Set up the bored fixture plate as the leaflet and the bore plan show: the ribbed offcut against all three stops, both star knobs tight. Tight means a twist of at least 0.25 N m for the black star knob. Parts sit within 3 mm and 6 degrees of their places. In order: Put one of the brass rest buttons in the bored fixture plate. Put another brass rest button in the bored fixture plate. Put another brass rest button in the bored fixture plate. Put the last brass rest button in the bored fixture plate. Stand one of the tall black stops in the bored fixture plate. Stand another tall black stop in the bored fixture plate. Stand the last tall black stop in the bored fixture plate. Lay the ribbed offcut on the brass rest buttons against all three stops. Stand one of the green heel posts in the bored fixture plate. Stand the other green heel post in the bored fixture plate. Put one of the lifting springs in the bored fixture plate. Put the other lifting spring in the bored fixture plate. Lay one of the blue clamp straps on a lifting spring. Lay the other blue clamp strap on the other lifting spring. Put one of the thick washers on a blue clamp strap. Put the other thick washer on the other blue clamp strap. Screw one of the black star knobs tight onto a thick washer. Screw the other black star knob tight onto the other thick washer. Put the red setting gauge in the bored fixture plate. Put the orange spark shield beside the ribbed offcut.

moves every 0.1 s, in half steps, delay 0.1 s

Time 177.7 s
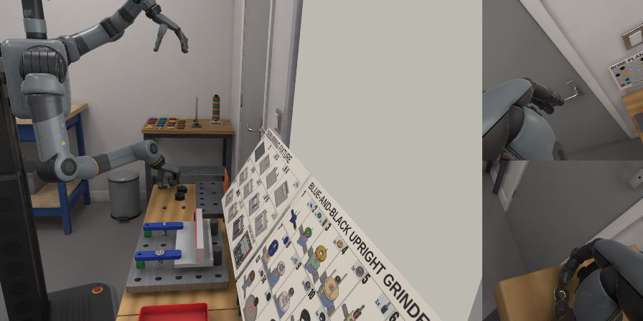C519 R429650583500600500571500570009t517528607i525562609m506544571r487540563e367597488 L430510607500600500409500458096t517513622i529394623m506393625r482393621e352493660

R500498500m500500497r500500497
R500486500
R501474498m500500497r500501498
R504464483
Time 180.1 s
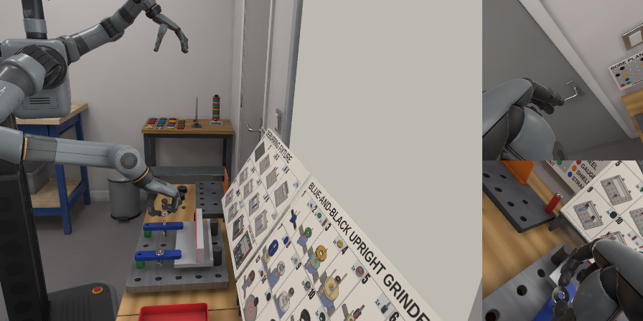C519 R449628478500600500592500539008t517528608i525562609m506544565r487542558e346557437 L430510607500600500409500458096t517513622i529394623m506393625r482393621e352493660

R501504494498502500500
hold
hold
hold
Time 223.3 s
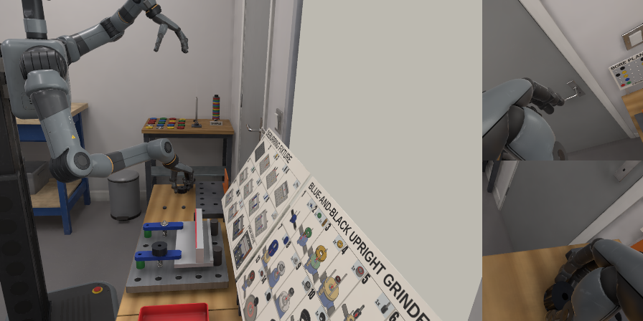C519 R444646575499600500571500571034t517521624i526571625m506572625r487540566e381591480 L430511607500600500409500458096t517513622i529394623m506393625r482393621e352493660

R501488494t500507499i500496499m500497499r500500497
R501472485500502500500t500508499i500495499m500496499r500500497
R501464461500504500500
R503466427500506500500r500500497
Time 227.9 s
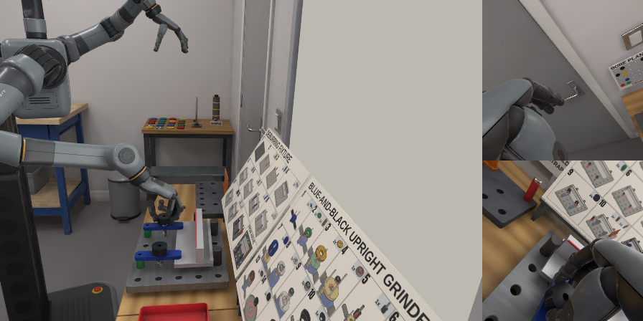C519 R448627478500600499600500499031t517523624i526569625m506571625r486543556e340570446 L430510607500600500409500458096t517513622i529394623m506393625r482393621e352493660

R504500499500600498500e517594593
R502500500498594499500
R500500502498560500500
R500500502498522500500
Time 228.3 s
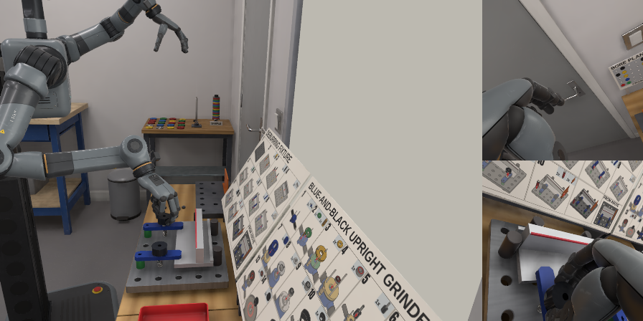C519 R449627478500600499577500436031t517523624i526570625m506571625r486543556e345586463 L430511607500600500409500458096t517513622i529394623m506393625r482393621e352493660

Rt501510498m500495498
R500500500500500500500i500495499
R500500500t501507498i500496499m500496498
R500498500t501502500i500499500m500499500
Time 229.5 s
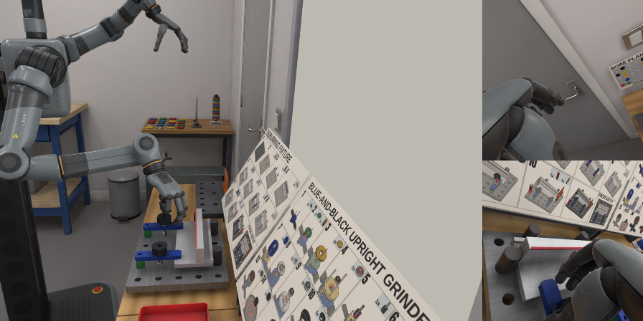C519 R454627481499600499578500437042t516517624i526574625m506576625r486543556e350587463 L430511607500600500409500458096t517513622i529394623m506393625r482393621e352493660

R460498464500494500500t501501500m500499500r500499505
R458500445500494500500m500495499r500499505
R460500446500494500500m500492498r500499504e445464470
R495502456500494502500i499494499m500494498
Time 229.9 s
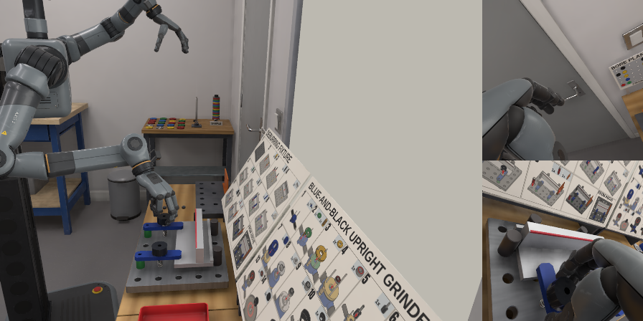C519 R446627478500600499581499442045t517518624i527581625m506579626r487542561e340583460 L430511607500600499409499458096t517513622i529394623m506393625r482393621e352493660

R536500473500494500500i499492499m500499500
R547498505500494500500i500497500r500500501
R533500535498492500500i500500501r500500502
R530500548500492500500i500501500
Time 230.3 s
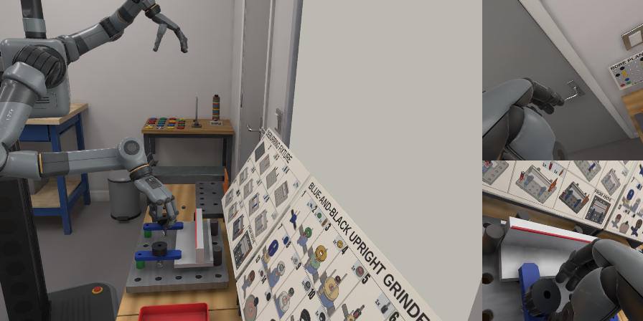C519 R450627473499600499584500446043t513515624i526574625m506575625r487541564e344582457 L430510607500600500409500458096t517513622i529394623m506393625r482393621e352493660

R528500547501494498500t505506500
R501500547500494498500t506509500
R468502539500494500500t503507499e479498499
R458502498500494500500t500501500r500500501
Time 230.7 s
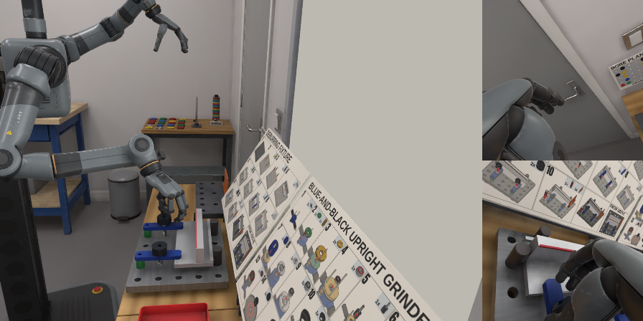C519 R453627482500600499587500450041t517518624i526575624m506575625r487541565e347584459 L430511607500600500409500458096t517513622i529394623m506393625r482393621e352493660

R467500457500492500500
R464500437500494502500
R466500438500494502500m500493498
R501502452500494500500m500494499
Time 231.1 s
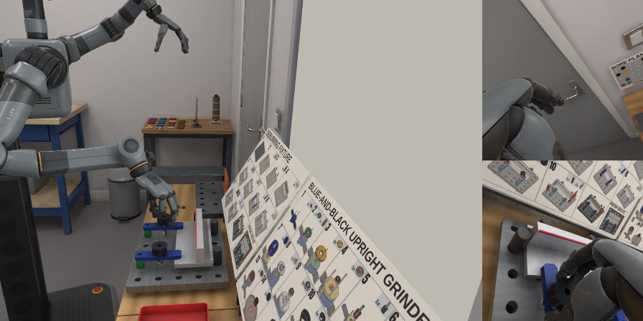C519 R446627477500600499589500455044t517519624i527580625m506579625r487541566e339579455 L430511607500600499409499458096t517513622i529394623m506393625r482393621e352493660

R540500478500494500500i499492500m500499500
R545500514500494500500i500498500
R529500540500494500500e533510502
R523500552500494500500m500501500
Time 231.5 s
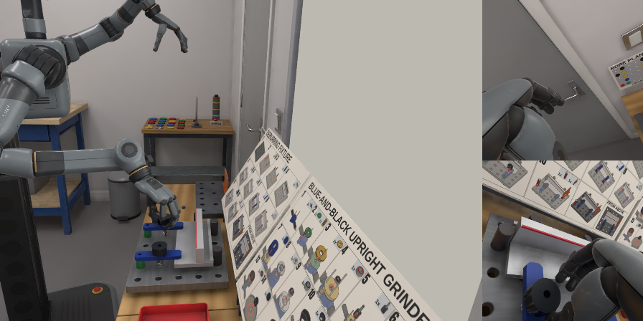C519 R450628472499600499591500459040t515518624i526574625m506574625r487541566e341578453 L429510607500600500409500458096t517513622i529394623m506393625r482393621e352493660

R521500552500492498500t505505500
R495500547500492498500t506509500
R463502534500494500500t503507499
R459500492500494500500t500502500
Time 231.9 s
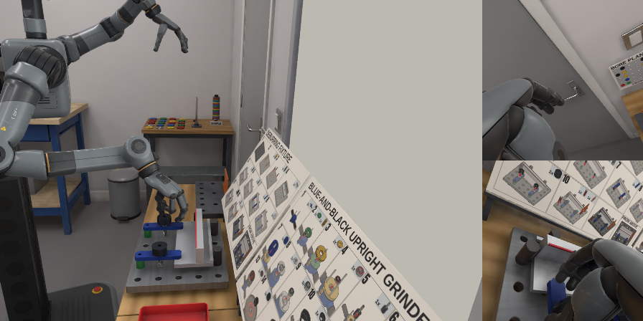C519 R452627483500600498594500465041t517518624i526575625m506575625r487541566e346580454 L430511607500600500409500458096t517513622i529394623m506393625r482393621e352493660

R472498453502494500500t499499500
R475500432500494502500
R477502431500494502500m500492498
R507502453498494500500m500493499e501476477 L499498496
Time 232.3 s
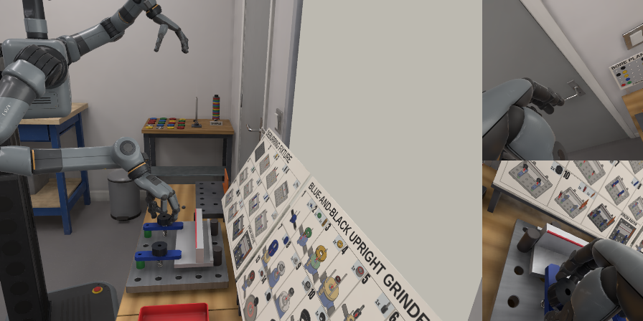C519 R446627477500600499595500470044t517519624i527580625m506579625r487541566e338574451 L430511607500600499409499458096t517513622i529394623m506393625r482393621e352493660

R541500484500494500500i499493500m500499500e541496484
R542500521500494500500e545510497 L500500502
R523502544500494500500i500499500
R515500554500494500500t501501500i500501500 L501502504
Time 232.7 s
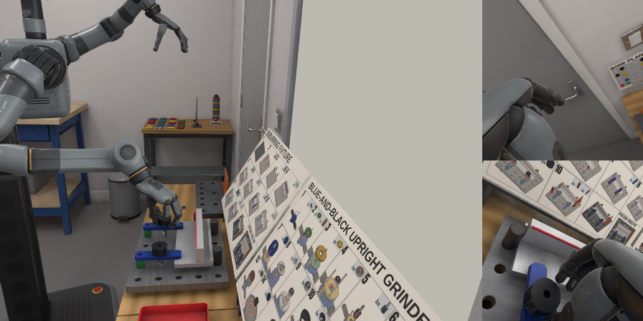C519 R450628472500600499597500474040t516518624i526574625m506574624r487541566e342572448 L430510606500600500409500458096t517513622i529394623m506393625r482393621e352493660

R512498555500494498500t505506500
R487498547500492498500t505509500 L499500504
R458500529500492500500
R462500487500494500500t500501500 L500500498
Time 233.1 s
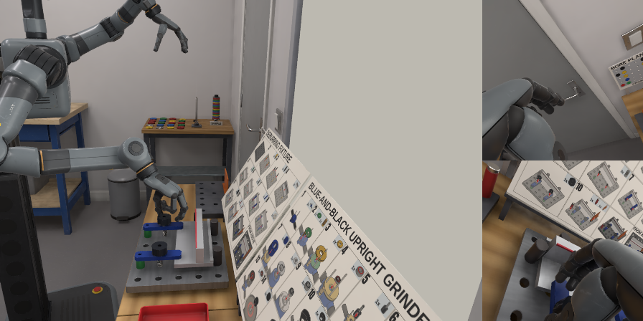C519 R451628483500600498598500480040t517518624i526575625m506575625r487541566e344575450 L430511607500600500409500458096t517513622i529394623m506393625r482393621e352493660

R481498447502494500500t499499500
R486502427500494502500
R487502429500494502500m500492499 L501498494
R514502455498494500500m500494499e511476479
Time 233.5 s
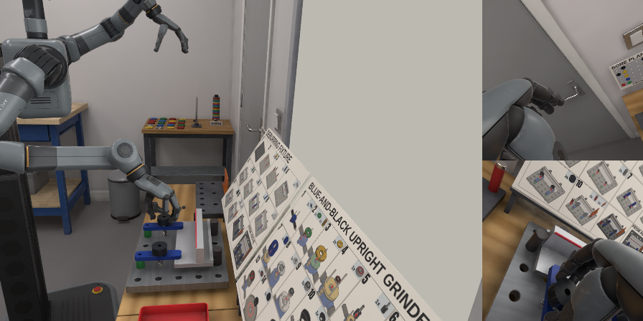C519 R446627477500600499599499485044t517519624i527580625m506579625r487541566e338569447 L430511607500600499409500458096t517513622i529394623m506393625r482393621e352493661

R545502489500494500500i499492499m500499500
R541498523500494500500i500497500m500501500
R516500548500494500500i500499500 L503502505
R504500559500494500500i500501500
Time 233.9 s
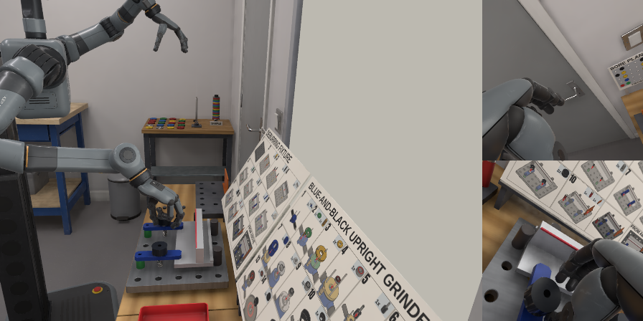C519 R451628472500600499599500490040t516518624i526574625m506574625r487541566e343567444 L430510606500600500409500458096t517513622i529394623m506393625r482393621e352493660

R504498559500494498500t505505500
R480498544500492498500t506508500 L499500504
R454500522500492500500t503507500
R464500480502494500500t500502500 L500500498
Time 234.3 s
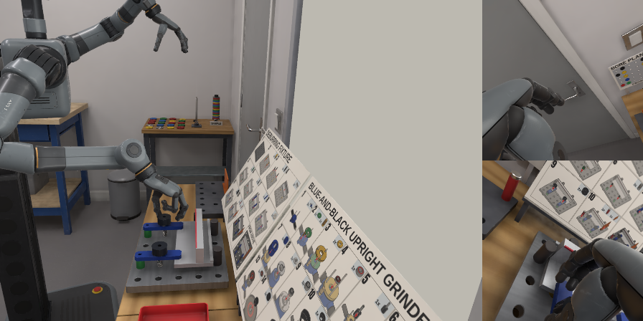C519 R450628484500600498600500495041t517518624i526575625m506575625r487541566e344570445 L430510607500600500409500458096t517513622i529394623m506393625r482393621e352493660

R489500445502494500500t499500500
R498502426500494502500t499498500
R493502428499494502500m500493499 L501500496
R492502449m500494499 L501500496
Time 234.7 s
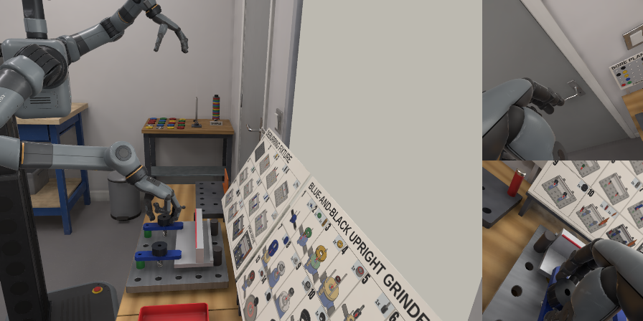C519 R446628476501600500600499501043t517519624i526579625m506579625r487541566e339564442 L430511607500600499409500458096t517513622i529394623m506393625r482393621e352493661

Ri499492500m500499500
Ri499493500
L497500505
R505500505i499494499e507498496
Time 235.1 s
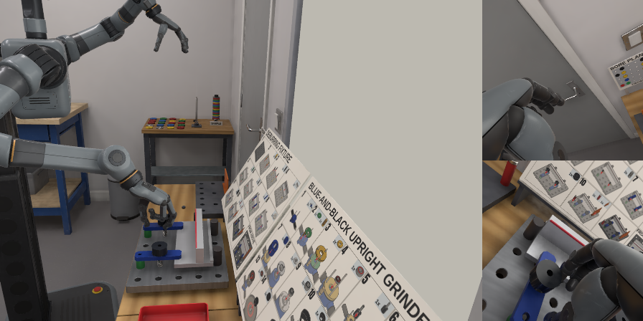C519 R445628469500600499600500502041t517518624i526577625m506574625r487541566e337560440 L430510606500600500409500458096t517513622i529394623m506393625r482393621e352493660

R530502511e532506496
R548502521
R533500535i500499500
R507500546i500503500
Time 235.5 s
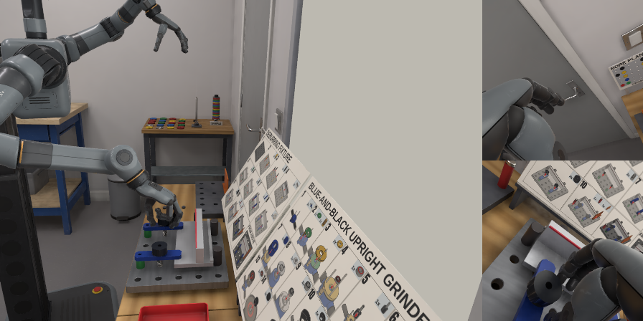C519 R450628472500600499600500502038t517518624i526571624m506575625r487541566e343562440 L430510607500600500409500458096t517513622i529394623m506393625r482393621e352493660

R497500556t502502500
R500498558501500498500t505506500
R480498542t504509500
R452500516
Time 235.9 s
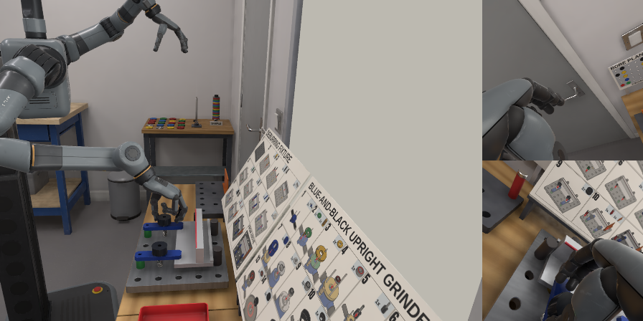C519 R451628482500600499600500502043t516515624i526574624m506575625r487541566e346567443 L429510607500600500409500458096t517513622i529394623m506393625r482393621e352493660

R464500478t500501500
R491500447t499499500
R501502428
R499502428m500492498 L501500496
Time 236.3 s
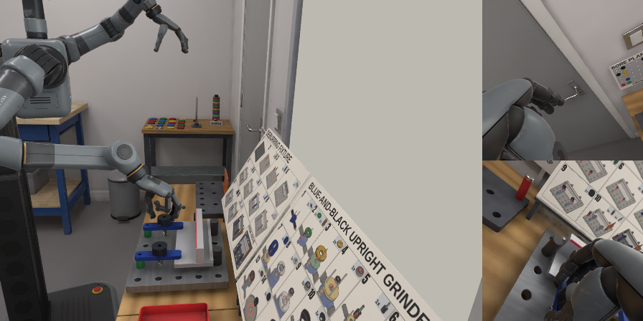C519 R446628480501600499600499503042t518520624i526574624m506582626r487541566e340564443 L430511608500600499409500458096t517513622i529394623m506393625r482393621e352493661

R520502456t500499500m500493498
R544502495i499493500m500499500e548506494 L497498497
R534498529
R508498548i500500501 L501502504
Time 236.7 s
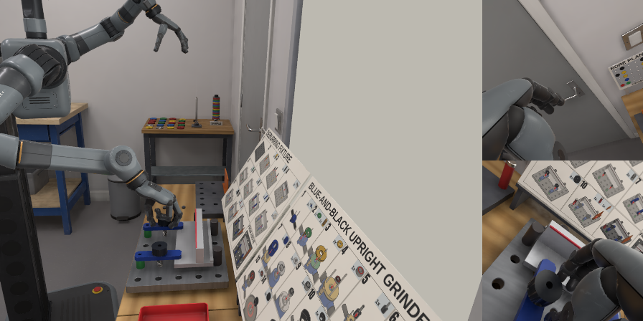C519 R450629472500600499600500502039t517519624i526575624m506574624r487541566e343562440 L430510606500600500409500458096t517513622i529394623m506393625r482393621e352493660

R500500558i500501500
R500498560t504505500 L497498505
R478498543t504508500
R453500518
